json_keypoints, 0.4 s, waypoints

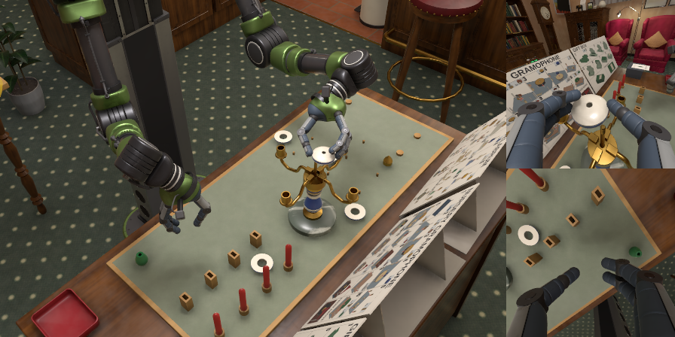R 525 -329 162, 1 -3 -100, -57 -82 2, 31, tips 0 -25 145, 12 24 146, -12 24 147. L 683 -27 285, 54 -77 -33, -84 -52 -16, 42, tips 0 32 145, 12 -22 145, -12 -33 147. Base. Camera 1182 -725 1112, -50 48 -72, 72 70 -4
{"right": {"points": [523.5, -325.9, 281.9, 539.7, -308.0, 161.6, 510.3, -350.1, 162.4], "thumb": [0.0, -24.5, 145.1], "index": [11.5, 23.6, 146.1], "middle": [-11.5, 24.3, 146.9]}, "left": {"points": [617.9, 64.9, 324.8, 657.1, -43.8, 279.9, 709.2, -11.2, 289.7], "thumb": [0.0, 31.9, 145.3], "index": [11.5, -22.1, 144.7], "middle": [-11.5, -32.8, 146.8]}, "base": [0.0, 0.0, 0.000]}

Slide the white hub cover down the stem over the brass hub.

{"right": {"points": [523.3, -325.8, 282.1, 539.4, -308.0, 161.8, 510.1, -350.0, 162.6], "thumb": [0.0, -24.6, 145.1], "index": [11.5, 23.7, 146.0], "middle": [-11.5, 24.2, 146.9]}, "left": {"points": [594.5, 69.9, 314.2, 639.7, -34.5, 269.4, 679.2, -9.9, 276.7], "thumb": [0.0, 23.7, 143.6], "index": [11.5, -21.7, 144.6], "middle": [-11.5, -21.2, 144.7]}}
